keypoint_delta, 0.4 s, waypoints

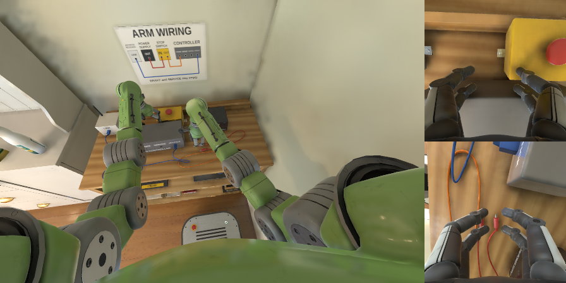R -89 680 427, -10 99 -4, -39 0 92, 23, tips 18 -19 147, 18 19 147, -18 19 146, -18 -20 147. L -361 643 553, -3 98 21, 99 0 14, 72, tips 18 44 147, 18 -44 147, -18 -44 147, -18 44 147. Base. Camera 739, 0 85 53, 100 0 0

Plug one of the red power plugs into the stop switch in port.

R501500500499500504502500496t500500500i500500500m500500500r500500500 L502499497504500500495500499t500500500i500500500m500500500r500500501 B500500500
